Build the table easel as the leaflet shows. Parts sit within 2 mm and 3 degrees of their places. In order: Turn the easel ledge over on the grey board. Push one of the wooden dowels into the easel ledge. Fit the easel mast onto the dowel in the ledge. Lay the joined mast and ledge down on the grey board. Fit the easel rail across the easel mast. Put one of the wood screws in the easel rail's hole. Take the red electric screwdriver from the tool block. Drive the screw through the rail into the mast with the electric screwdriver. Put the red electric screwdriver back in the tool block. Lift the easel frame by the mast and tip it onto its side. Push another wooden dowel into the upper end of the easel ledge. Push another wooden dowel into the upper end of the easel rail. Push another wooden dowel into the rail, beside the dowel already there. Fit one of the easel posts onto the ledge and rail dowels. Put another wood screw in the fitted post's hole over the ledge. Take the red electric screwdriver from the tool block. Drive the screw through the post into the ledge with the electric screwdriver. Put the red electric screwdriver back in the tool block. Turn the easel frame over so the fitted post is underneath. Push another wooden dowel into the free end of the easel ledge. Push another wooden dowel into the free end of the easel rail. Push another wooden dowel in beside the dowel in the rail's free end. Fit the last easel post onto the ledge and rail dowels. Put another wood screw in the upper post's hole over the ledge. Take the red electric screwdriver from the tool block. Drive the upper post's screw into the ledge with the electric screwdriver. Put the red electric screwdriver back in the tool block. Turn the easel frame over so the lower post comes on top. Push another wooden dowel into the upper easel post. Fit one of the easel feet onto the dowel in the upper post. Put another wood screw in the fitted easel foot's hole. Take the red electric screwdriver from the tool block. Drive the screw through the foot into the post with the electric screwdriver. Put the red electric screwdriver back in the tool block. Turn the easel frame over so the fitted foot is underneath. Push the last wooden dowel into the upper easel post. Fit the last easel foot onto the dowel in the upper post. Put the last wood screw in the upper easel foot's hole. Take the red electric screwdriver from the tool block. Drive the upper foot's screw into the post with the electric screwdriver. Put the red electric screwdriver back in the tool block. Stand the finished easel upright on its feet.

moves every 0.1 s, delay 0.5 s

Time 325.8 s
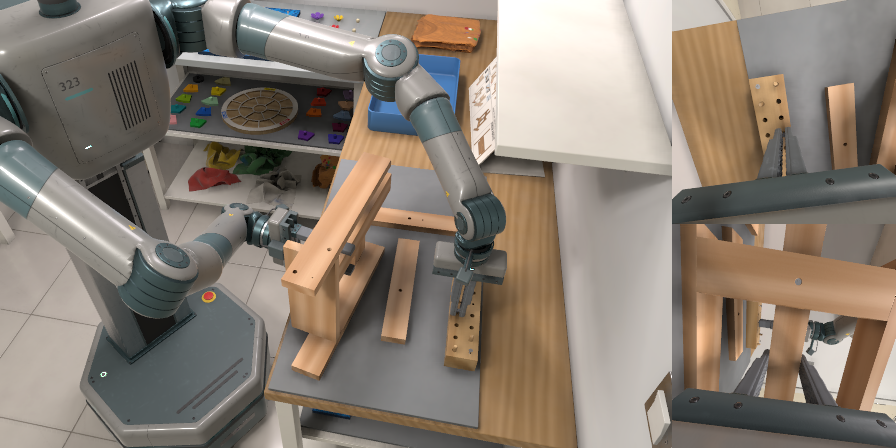C546 R505718433592500460500400500050e425677389 L559739419500600500402500520006e522640491

L451453492500504499500
L449455492500503500500
L449455492500503500500
L449455492500504500500
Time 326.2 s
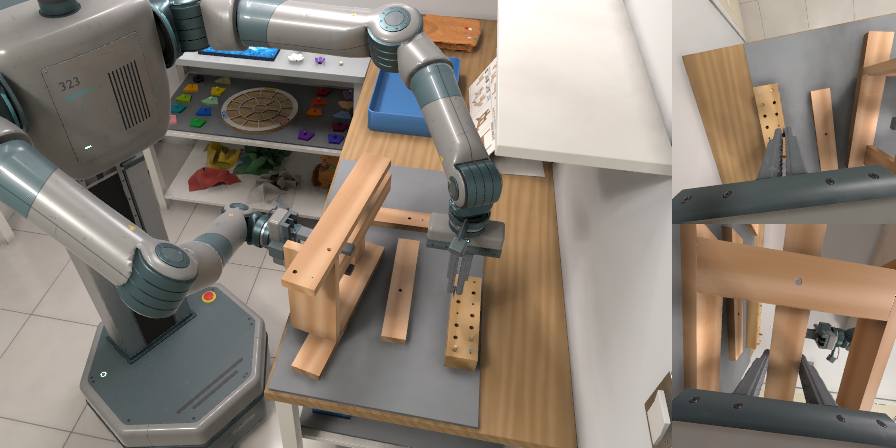C546 R505718433592500460500400500050e425677388 L551718418502600499403502523006e523626496

L449455492501504500500
L449455492501504500500
L449454493501504500500e488471489
L450453493500504501500e487470490
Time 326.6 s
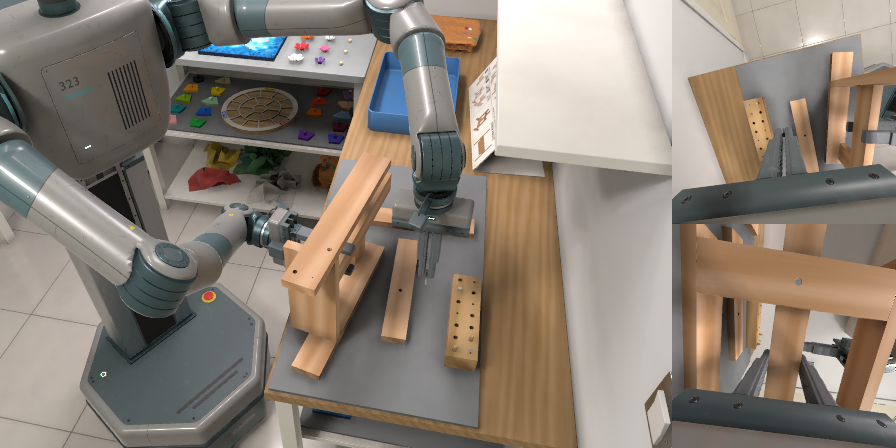C546 R505718433592500460500400500050e425677389 L534702414504600499404504527006e522614498

L451451494500504502500
L452452495501504502500
L454455496501504502500
L460466496501504503500
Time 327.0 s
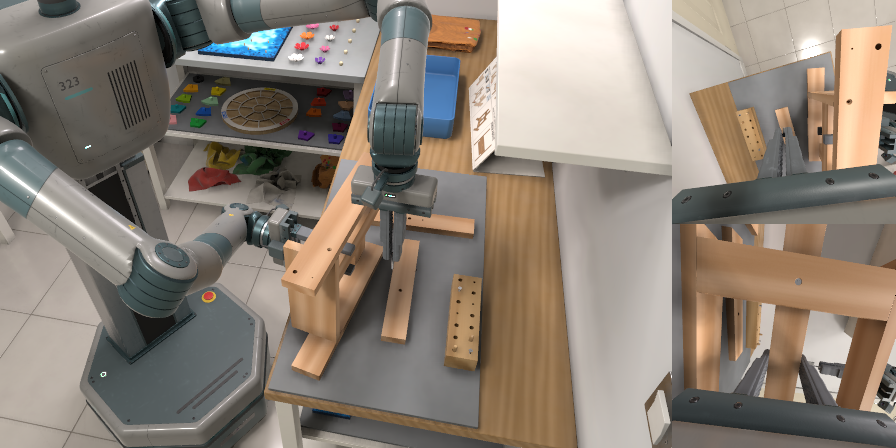C546 R505718433592500460500400500050e425677389 L517687411505600499405505532006e519604496

L470484497
L482498499
L491503500500501501500
L496501500
